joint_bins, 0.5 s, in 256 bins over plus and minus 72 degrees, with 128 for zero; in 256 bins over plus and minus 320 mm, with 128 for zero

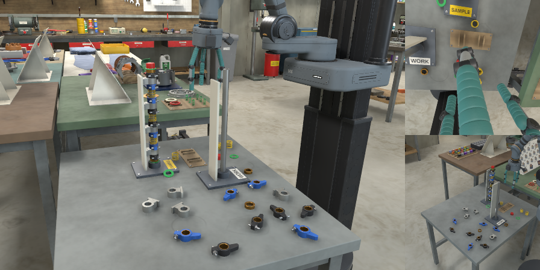R joints 20 -9 12 132 -15 38 -57, 471 -121 284, 4 -6 -100, 64 -76 7, 91. Torso joints 815. Base. Camera 1066 917 529, -47 -82 -34, -87 49 1

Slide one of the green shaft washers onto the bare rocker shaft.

137 117 159 145 138 70 96 114 128 128 128 128
